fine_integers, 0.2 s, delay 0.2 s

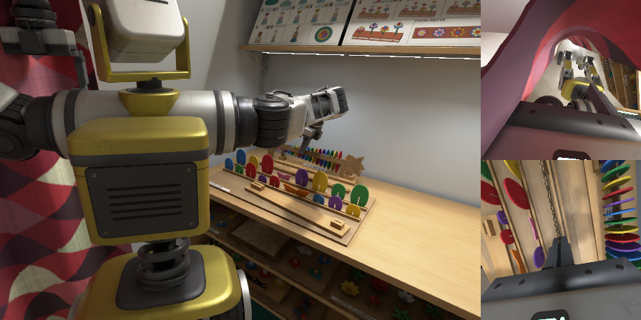R 519 -556 141, 20 16 -97, 63 -78 1, 3. L 186 212 433, 0 0 -100, 0 -100 0, 110. Base. Camera -441 -54 520, 90 -21 -38, -21 -98 3
51938,-55591,14088,-28644,-10117,-3792,346,18649,21241,43290,-31412,-28,-8,11000,0,0,0

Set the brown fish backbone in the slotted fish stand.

45555,-51732,18880,-28756,-9708,-3765,0,18604,21240,43308,-31411,-27,-21,11000,-12,0,0
